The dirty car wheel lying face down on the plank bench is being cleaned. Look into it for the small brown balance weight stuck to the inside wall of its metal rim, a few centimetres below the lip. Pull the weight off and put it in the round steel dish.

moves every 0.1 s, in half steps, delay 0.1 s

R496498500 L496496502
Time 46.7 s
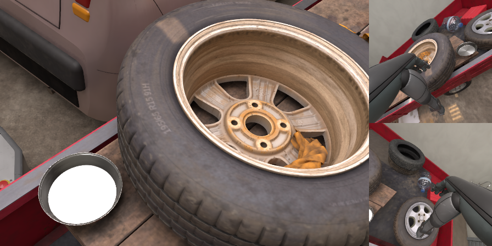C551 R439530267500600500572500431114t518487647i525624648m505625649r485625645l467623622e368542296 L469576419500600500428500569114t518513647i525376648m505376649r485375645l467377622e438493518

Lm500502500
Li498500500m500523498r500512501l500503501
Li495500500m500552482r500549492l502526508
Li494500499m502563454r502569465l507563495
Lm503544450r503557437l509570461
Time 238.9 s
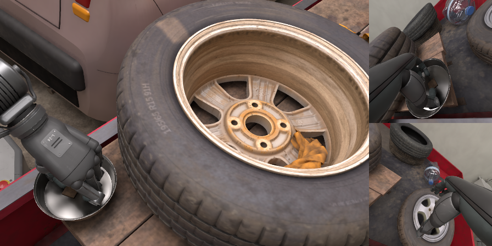C551 R439594267500600500572500431114t518487647i525624648m505625649r485625645l467623622e368605296 L467654326511599503412508547024t520475628i520417629m508449588r488452578l475454570e396653391

L496496502t498501500
L493494503t498500500i500499501
L491484504
L491472504t499499499
L495450503
L496428502499500498500t499497498
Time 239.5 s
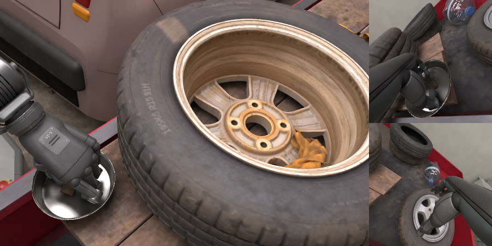C551 R439594267500600500572500431114t518487647i525624648m505625649r485625645l467623622e368605297 L466652327512599503412509548026t519476629i520416630m508449588r488452579l475454571e396653390

L502406495497500495500t500496498
L510390484494500487500t500496498
L520380471491500480500
L529378462487500473500t500497498
L533380456483500468500t500497498
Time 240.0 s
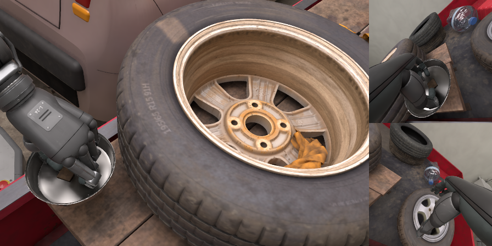C551 R439594267500600500572500431114t518487647i525624648m505625649r485625645l467623622e368605296 L468634325518598500413515547024t519474628i520416630m508449588r488452579l475454571e403647383

L535388453482500466500t500497498
L535400455483500468500t500497498
L530416460485500472500
L522432468486500475500i499501500
L514450478489500481500
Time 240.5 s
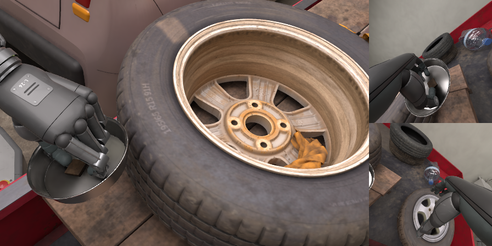C551 R439594267500600500572500431114t518487647i525624648m505625649r485625645l467623622e368605297 L477611314539592489419540544022t519473628i520416630m508449588r488452579l475454571e408640375

L507464486494500487500i499501499
hold
L499490498
Li500499500
Lt500498498
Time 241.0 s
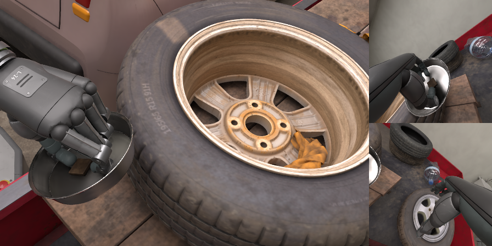C551 R439594267500600500572500431114t518487647i525624648m505625649r485625645l467623622e368606297 L479604311546587485423548542021t520472628i520417629m508449588r488452579l475454571e408638372

hold
hold
L492506502501500502500t500499498
L488516503503500507500i500500501
L481534511506500513500
